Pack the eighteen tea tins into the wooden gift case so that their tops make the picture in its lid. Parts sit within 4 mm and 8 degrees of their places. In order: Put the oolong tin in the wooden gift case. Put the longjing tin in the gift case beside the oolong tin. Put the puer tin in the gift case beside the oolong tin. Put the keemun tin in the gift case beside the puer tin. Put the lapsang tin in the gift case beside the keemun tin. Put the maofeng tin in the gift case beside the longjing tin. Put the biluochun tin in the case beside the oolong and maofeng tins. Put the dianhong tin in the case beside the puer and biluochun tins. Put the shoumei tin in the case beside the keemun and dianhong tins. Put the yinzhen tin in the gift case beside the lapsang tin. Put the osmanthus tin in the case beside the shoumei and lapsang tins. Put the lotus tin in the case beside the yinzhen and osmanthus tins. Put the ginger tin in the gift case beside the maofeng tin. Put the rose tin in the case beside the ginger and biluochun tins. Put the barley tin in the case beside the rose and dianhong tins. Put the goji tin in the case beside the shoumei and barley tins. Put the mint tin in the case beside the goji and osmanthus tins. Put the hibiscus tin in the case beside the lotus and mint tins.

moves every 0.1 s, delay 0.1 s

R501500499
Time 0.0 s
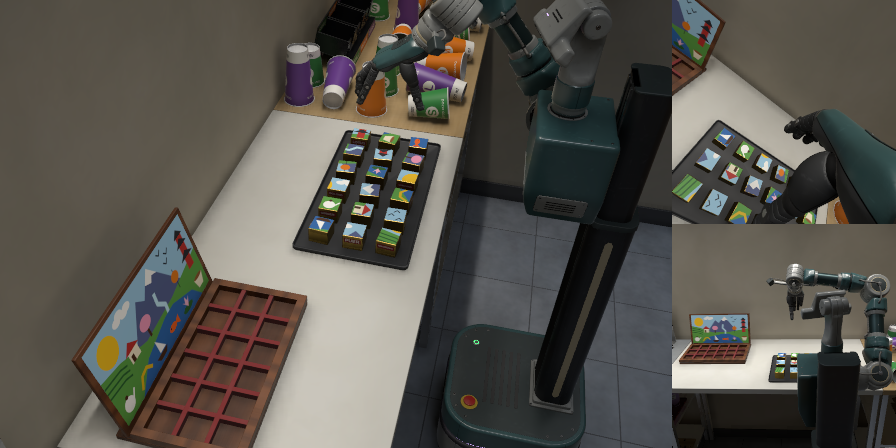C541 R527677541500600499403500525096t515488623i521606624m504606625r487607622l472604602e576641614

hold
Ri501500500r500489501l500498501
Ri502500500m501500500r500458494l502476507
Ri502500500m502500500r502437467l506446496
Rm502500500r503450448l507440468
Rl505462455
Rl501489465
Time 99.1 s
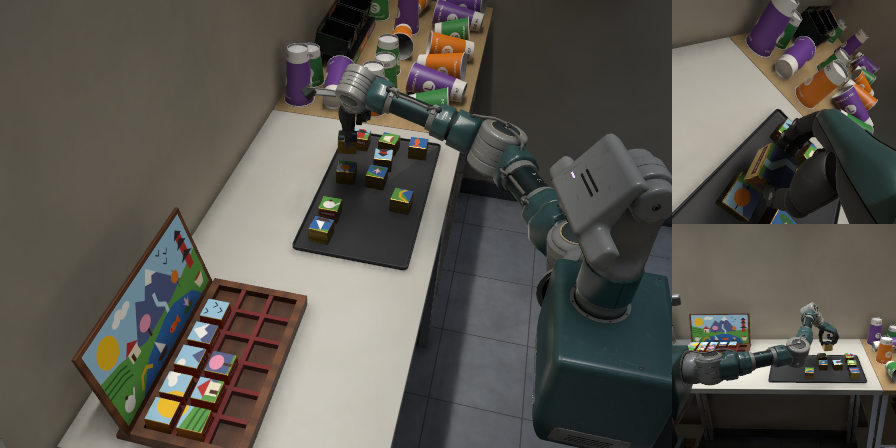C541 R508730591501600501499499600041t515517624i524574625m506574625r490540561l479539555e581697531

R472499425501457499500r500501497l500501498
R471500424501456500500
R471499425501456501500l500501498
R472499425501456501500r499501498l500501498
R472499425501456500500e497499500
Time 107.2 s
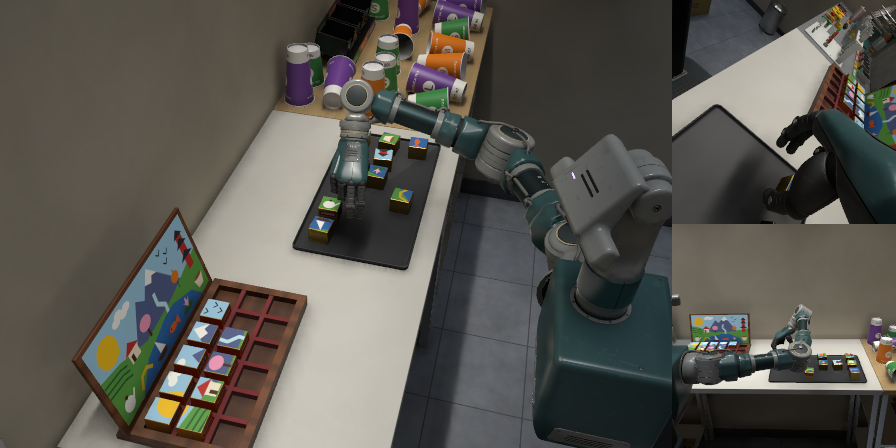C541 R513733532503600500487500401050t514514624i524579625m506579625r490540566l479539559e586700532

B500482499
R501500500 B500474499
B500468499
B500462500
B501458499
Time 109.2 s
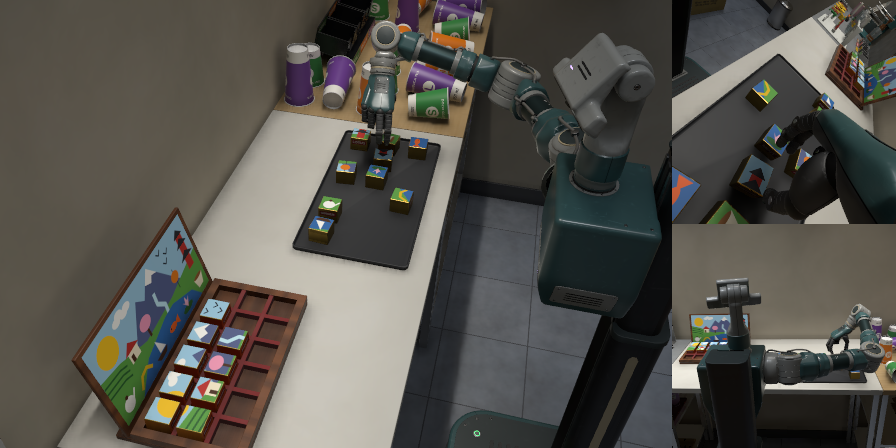C541 R531733600503600500486500401050t514514624i524579625m506579625r490540566l479539559e604700598

hold
hold
hold
hold
hold
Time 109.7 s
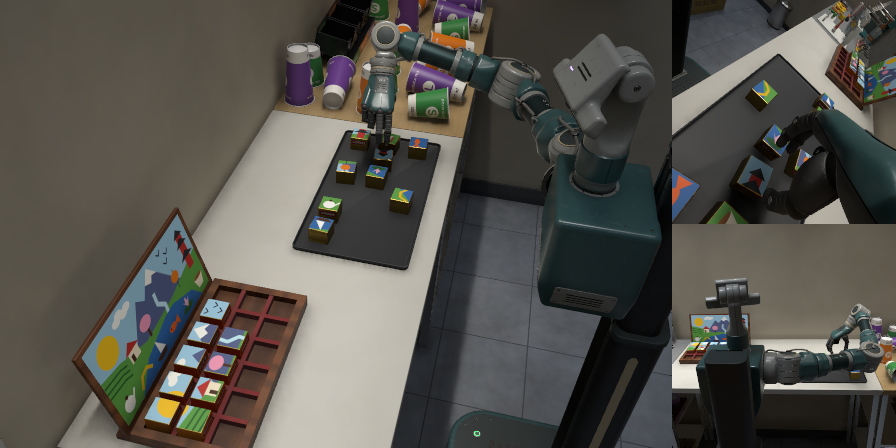C541 R531733599503600500486500401050t514514624i524579625m506579625r490540566l479539559e604700598

hold
R502512498t501498500i499503500m500503500
R503525499
R503531499
R502527499t500499500i500501500
R502522498501500501500
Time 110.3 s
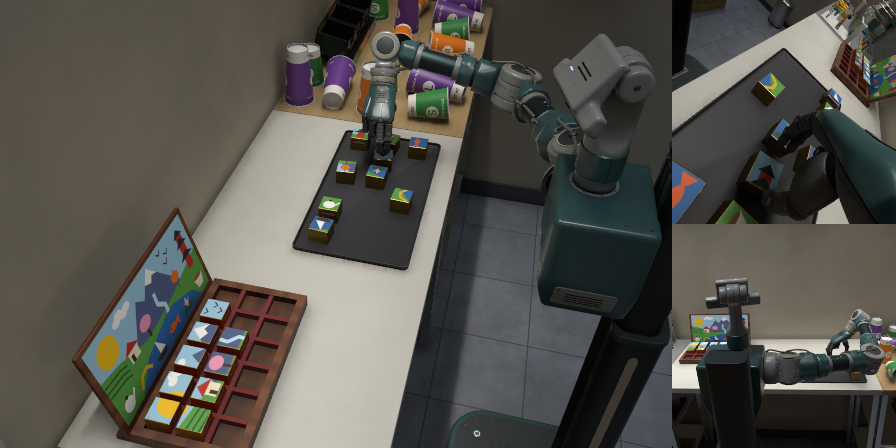C541 R532741599503600500486500401054t515512624i523581625m506582625r490540566l479539559e606702599

R501517499
R501509499
hold
hold
hold
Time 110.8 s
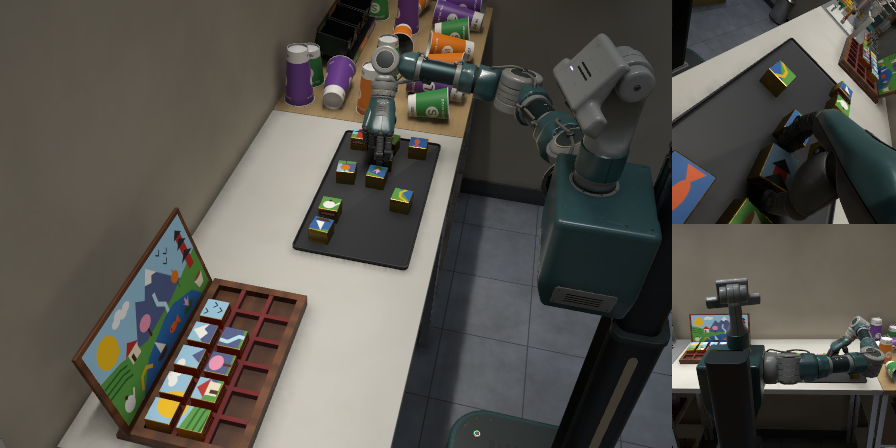C541 R532749599502600500486501401055t515512624i523582625m506582625r490540566l479539559e607704598

hold
hold
R500499498
R500499497
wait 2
R501499499
hold
R500500499t500506500i500495500m500495500
R500501499
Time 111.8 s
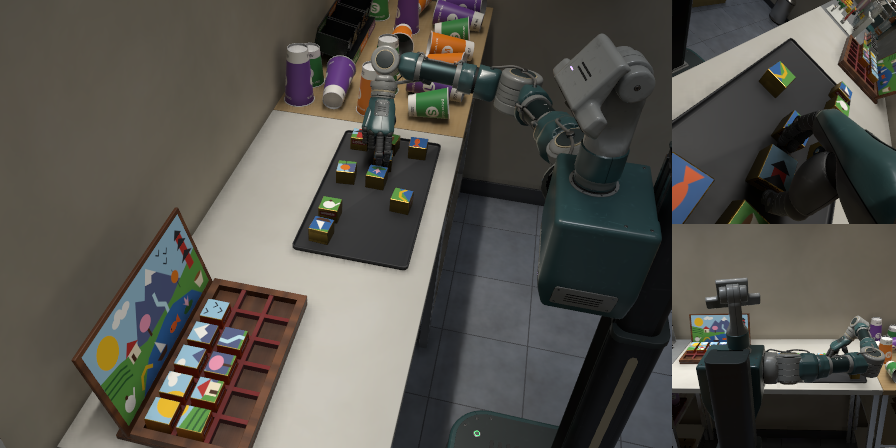C541 R532748599502600500486501401055t515512624i523582625m506582625r490540566l479539559e607704598

R500502499i500495500m500495500
Rt500504500i500495500m500495500
R500500499499501500500i500495500m500495500
Rt500499500i501500500m500499500
R501494499500500500500t500505499i500499499m500499499r500500499
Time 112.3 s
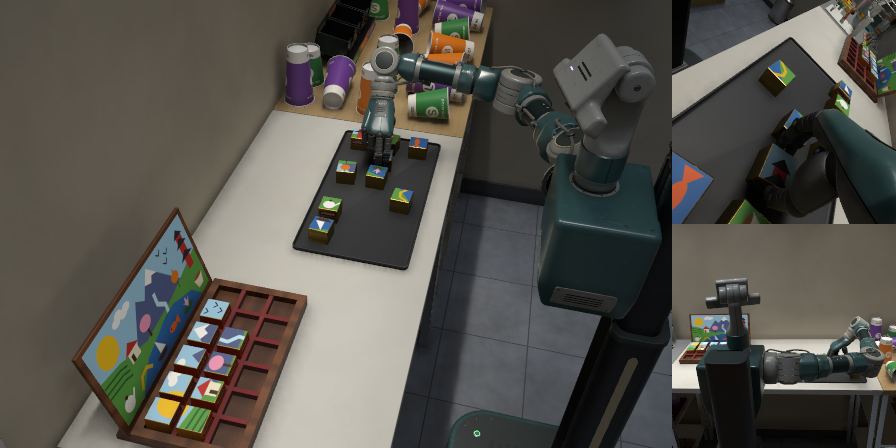C541 R532749599502600500485500401043t515517624i524575625m507575626r490540566l479539559e607704598

R501485498t500510499i499497500m500497499r500500497l500500498
R499473495500501500500t501512498i499495499m500495498l501500497
R495462490500504500500r500500497
R487459480499508501500t501511498i500493499m500493498r500500497l501501497
R478464467499513501500r500500497e493492500
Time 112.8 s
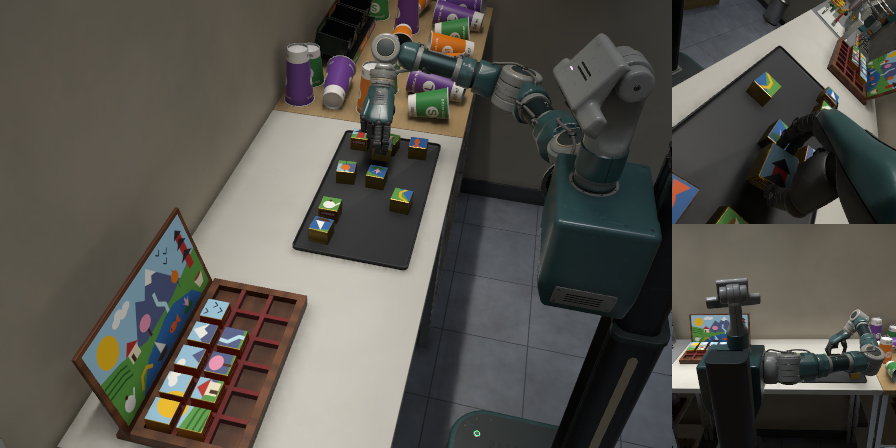C541 R530738597502600500482500402042t515518624i523575625m507575625r490540562l479539557e606703599

R468476455499518501500m499494499r500500497l500500498e492496499
R461487445499522502500i499494499r500500497l500500498e490501498
R458496440499524502500e487505497
R457499438499525503500r500501498l500501498e481505496
R456499438499526503500e477503495
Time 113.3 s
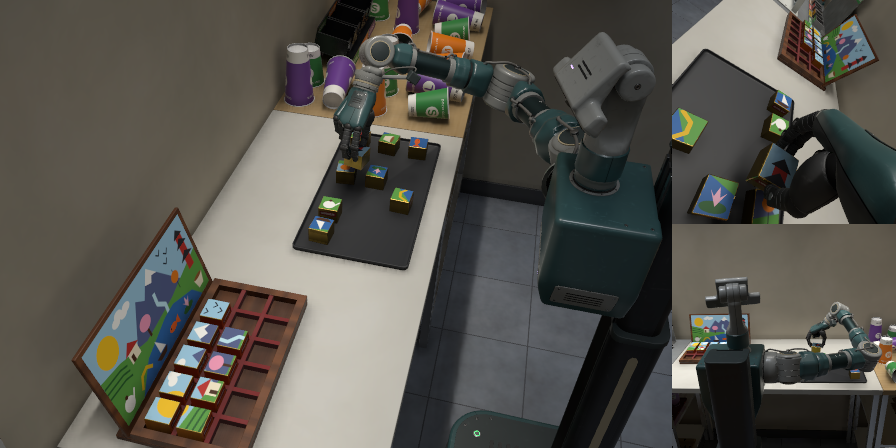C541 R513730573500600499450499414041t515518624i523575625m506575625r490540558l479540553e601701598

R456499437499526503500
R456499436499526503500r499501499l500501499
R456499436500525503500
R456499436500525503500
R456501436500525502500r500501499l500501499
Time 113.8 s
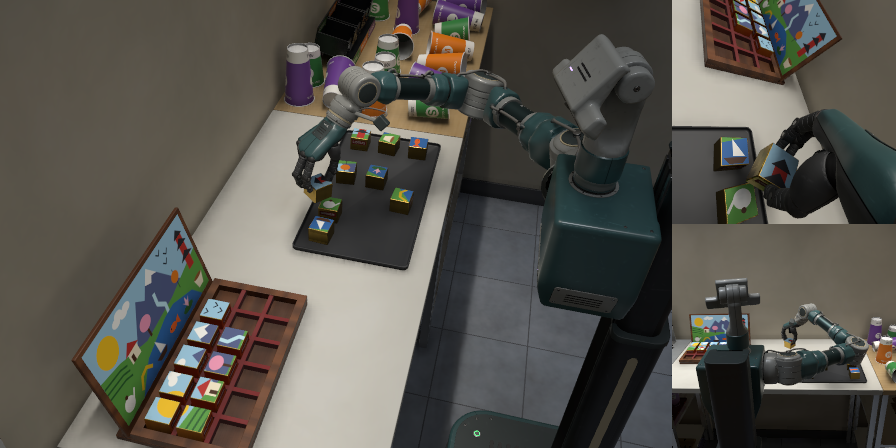C541 R490730543496600501417497444041t515518624i523575625m506575625r490541557l478541551e584703593

R456503436501526502500
R456504437501526502500
R456505436502526502500e441496447
R456506437502526502500e443494438
R457507438502525502500e448494431
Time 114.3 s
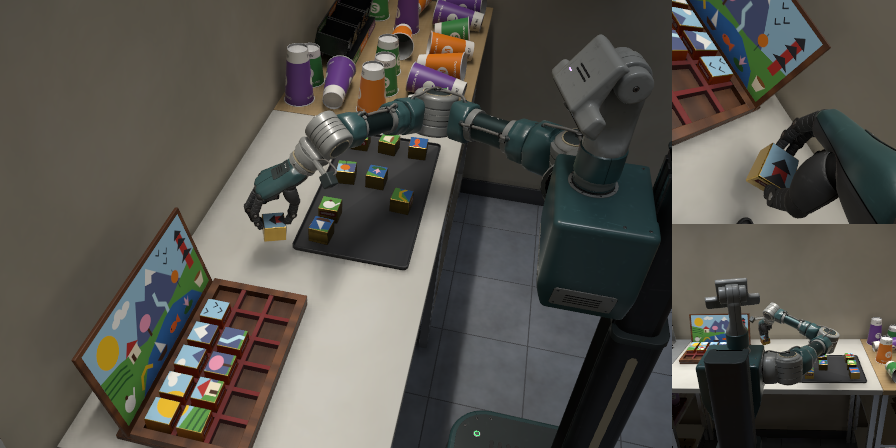C541 R468731512494600505401495484041t515518624i523575625m506575625r490542556l478542551e555702574

R460508442502524501500
R465508449502521501500
R472506459502518501500
R480505470502513501500
R487504481501509500500
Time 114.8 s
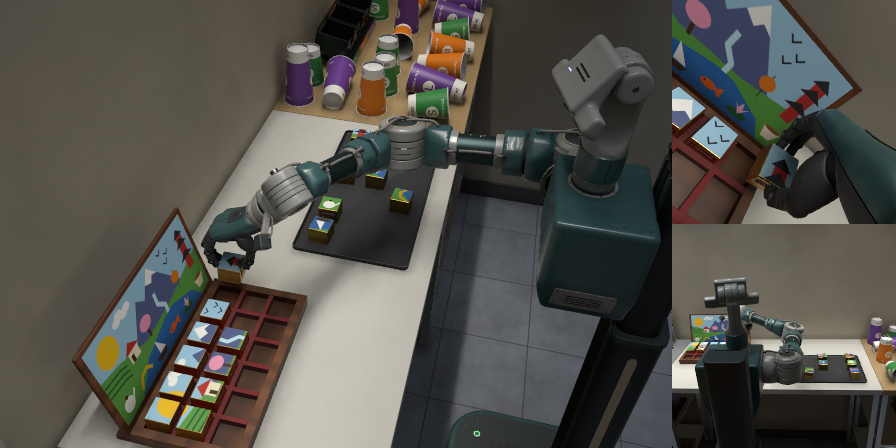C541 R449734487495599510402493520041t515518624i523575625m506575625r490542556l478542551e535699540

R493503490501505500500
R498501496
hold
hold
hold
R501500500t500512498m501495499r500501500
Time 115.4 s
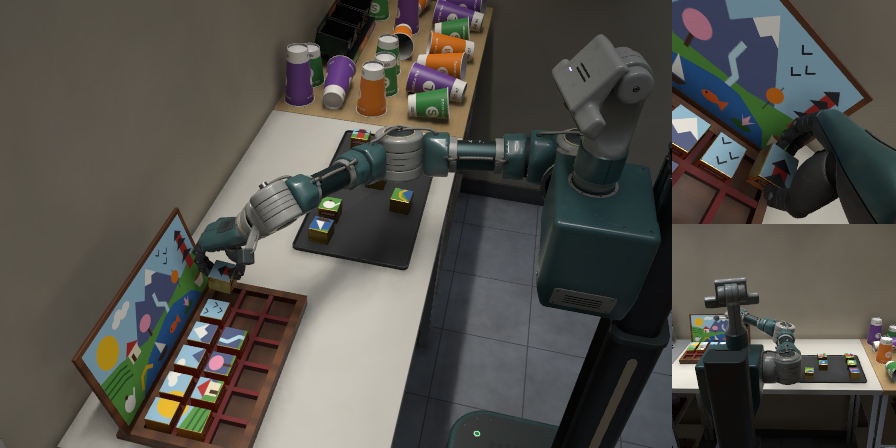C541 R446735483495599511404492526041t515518624i523575625m506575625r490542556l478542551e533698530

R501501500
hold
R501500500
hold
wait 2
R501507499500500501500
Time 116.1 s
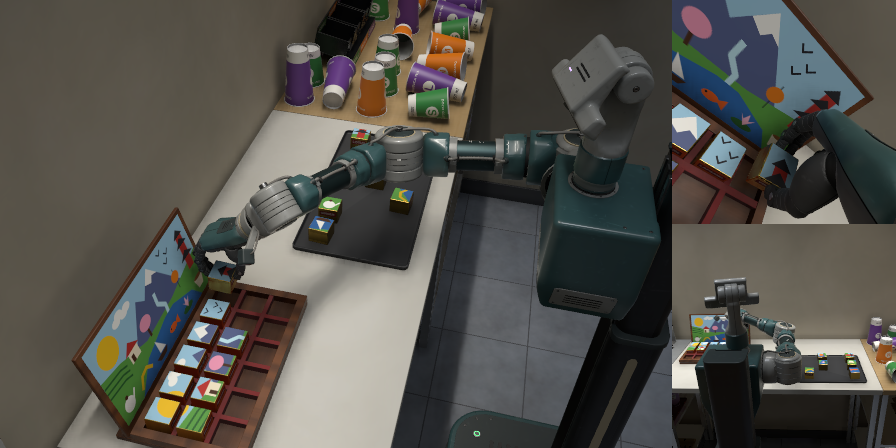C541 R446736484495599511404492526041t515518624i524575625m507575625r490543556l478542551e533699530

R501515499499500502500
R501520499499500502500
R501516499
R503511497e500504499
R503506496e500501499
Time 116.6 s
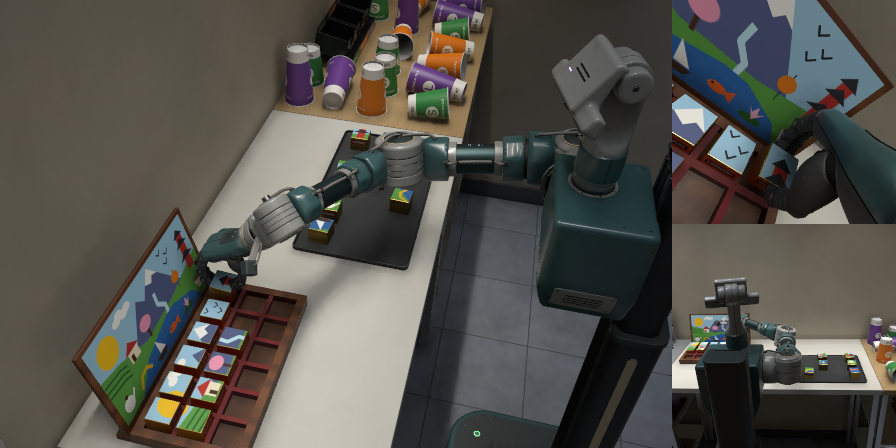C541 R446743484493599510404491526041t515518624i524575625m507575625r490543556l478542551e533703531

R503504497e500501499
R502503499499500500500
R501504501496500501500
R501505503494500502500
hold
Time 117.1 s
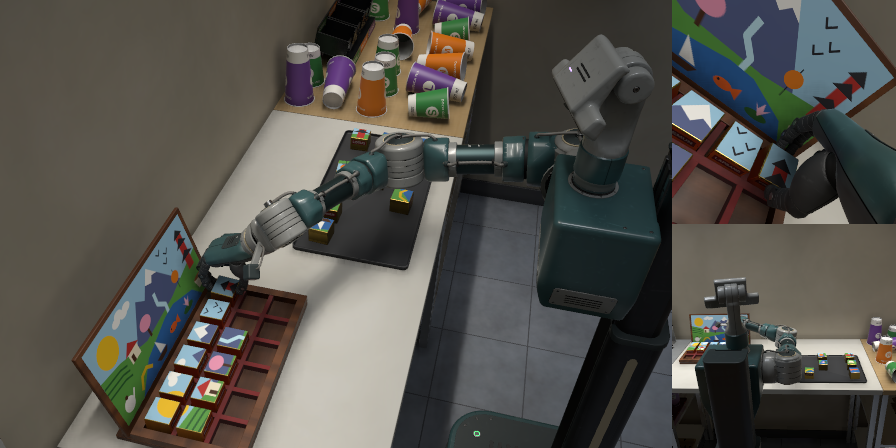C541 R447745483492599507404491526041t515518624i524575625m507575625r490543556l478542551e534704532

Rt502512499m499494499
hold
hold
hold
R501501500498500500500t500506499i500497500m500497499
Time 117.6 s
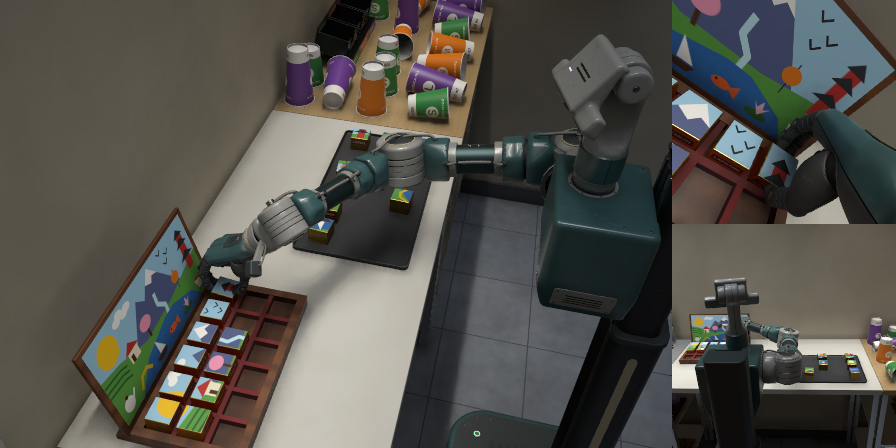C541 R447746483491600505404490527041t516518625i523575625m506574626r490543556l478542551e534706534

R501503501497499501500t499500500i501500500m501500500
Rt500499500i500501500m500501500
R503499500t500499500i500502500m500502500
R503491499t500498500i499502500m500502500
R503484501t500497500i500503500m500503500
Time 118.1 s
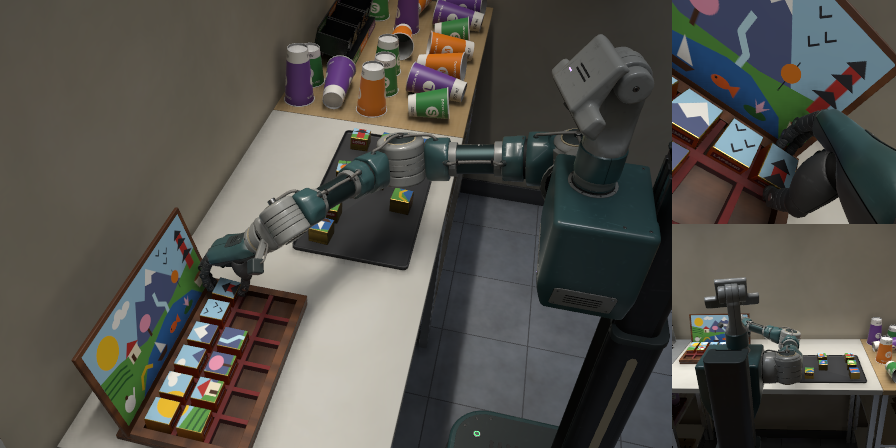C541 R448747484491600502404490526045t515516625i524577625m507577626r490543556l478542551e535707536

R506476509500496500500
R512475520500491499500t500499500m500502500r500499504l500498503
R521481536500483499500e518494551
R529490549500477499500r500498507l501498506
R535497561500473499500l501500504
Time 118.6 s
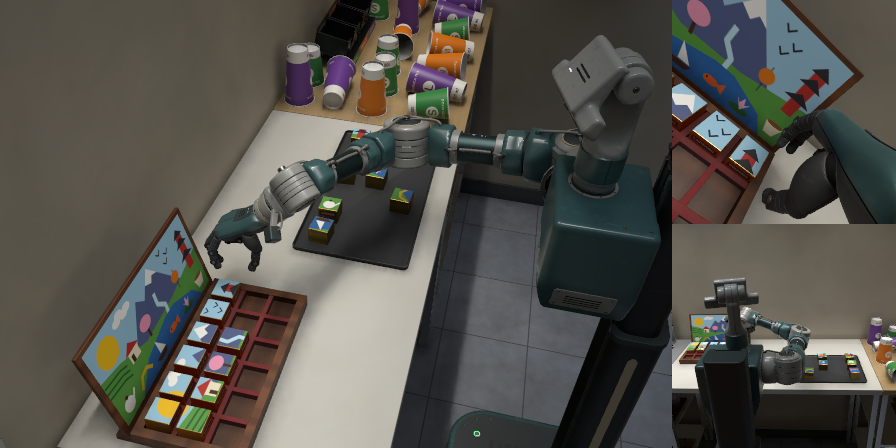C541 R453737493492600501401492510050t515514625i524579625m507580626r490542560l478540553e538703547

R538498565500470499500r500501503l501500502
R539500567500469499500r500500502l500500502
R539499566501469498500r500500502e554501552
R539500566501469498500l500500502e551499542
R539500566501469498500r500499501
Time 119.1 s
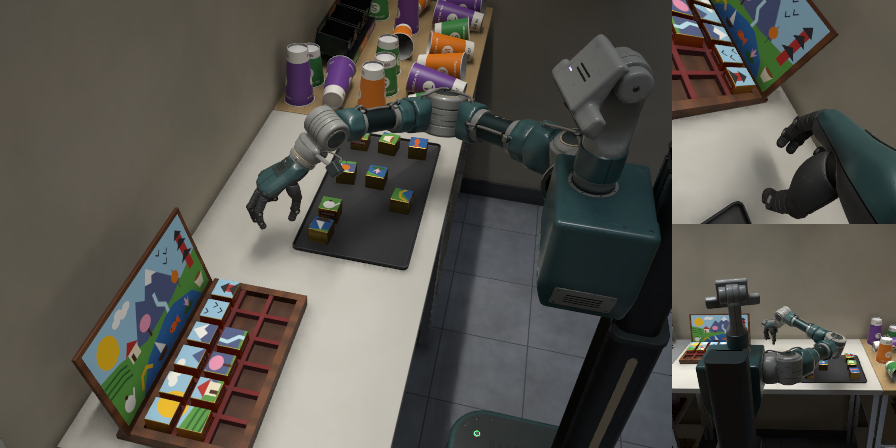C541 R473737526495600497409495460050t515514625i524579625m507580626r490541565l478540558e562706579

R539503567501469498500r500499501l500500501
R539504567502469498500
R539506566502469498500
R539507565502469498500l501499500
R538508562502470498500
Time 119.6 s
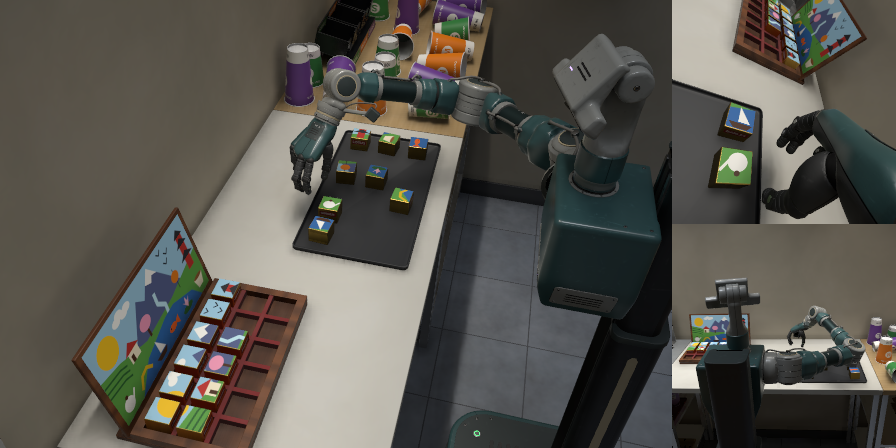C541 R492738559500600497442498419050t515514625i524579625m507580626r490540566l478540559e581706591

R535508557502472499500e506494504
R530508547502476499500
R524507537502481499500
R517506524501487498500
R510504515501492499500
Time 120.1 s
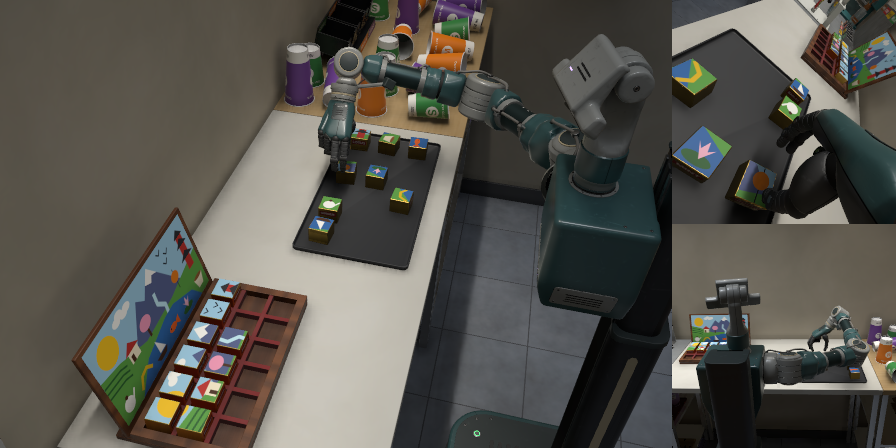C541 R507741584501600499479500402050t515514625i524579625m507580626r490540566l479539559e586705593

R505502506
hold
hold
hold
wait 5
R501506498t500498500i500503500m500502500
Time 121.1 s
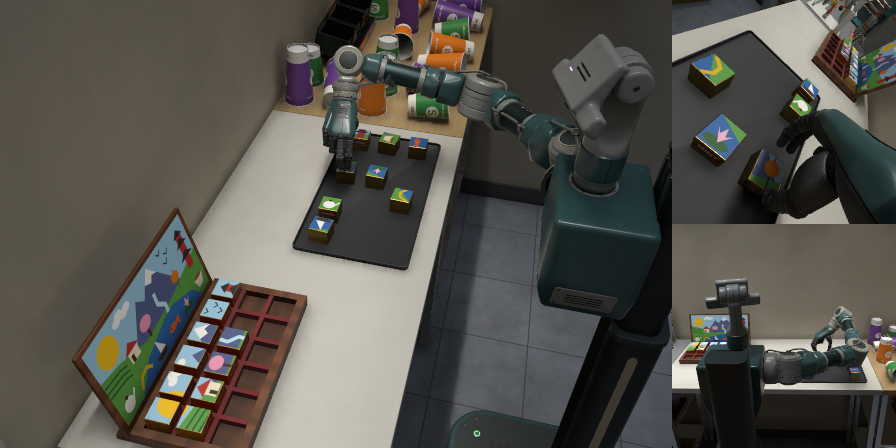C541 R509742587502600500484500401050t515514625i524579625m507580626r490540566l479539559e585705593

R501513499500499500500
R501516499
R501512499
R501507498
R501502499501500500500
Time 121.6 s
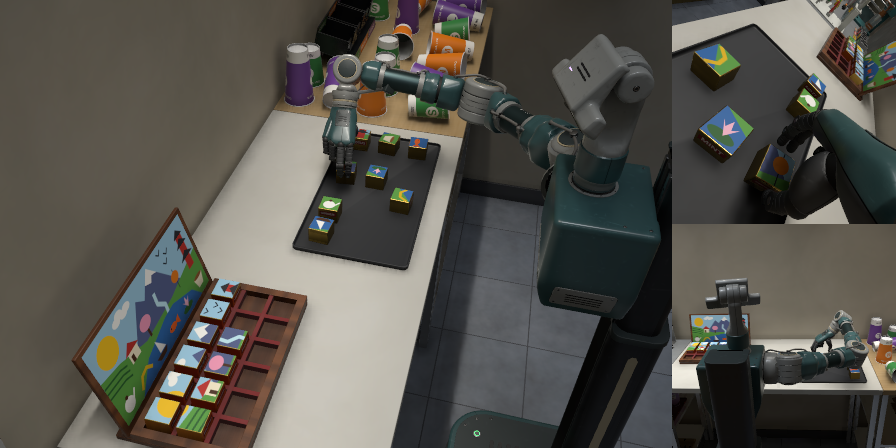C541 R509748587502600500485500401054t515512625i524582625m507581626r490540566l479539559e585707593

hold
hold
hold
R501500498t500505500i500495500m500494500
R501501498
R501502499t500505500i500495500m500494500
